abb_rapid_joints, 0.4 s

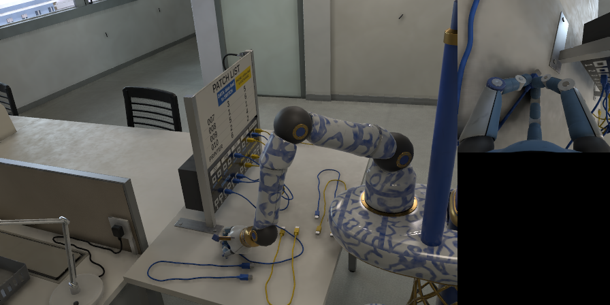R joints -41 56 0 112 77 -48 46, 539 174 16, 70 -35 -62, -13 -92 38, 5, tips 0 -12 144, 4 2 139, -11 10 145. Torso joints 563. Base. Camera -5 1121 938, 41 -78 -47, -91 -40 -12
MoveAbsJ [-40.9,56.0,0.0,112.1,77.3,-48.1,46.3], vmax, fine, tool0;
g_MoveTo 5.3;
Set_thumb [0.0,-12.5,144.1];
Set_index [4.3,2.4,139.4];
Set_middle [-10.6,10.1,145.0];
Set_torso [562.8];
Set_base [0.0,0.0,0.0];

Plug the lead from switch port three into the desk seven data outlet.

MoveAbsJ [-40.9,55.5,0.1,112.4,77.7,-48.0,45.7], vmax, fine, tool0;
g_MoveTo 4.0;
Set_thumb [0.0,5.0,133.7];
Set_index [-8.2,-4.8,132.0];
Set_middle [11.4,-10.8,125.4];
Set_base [0.1,0.0,0.0];
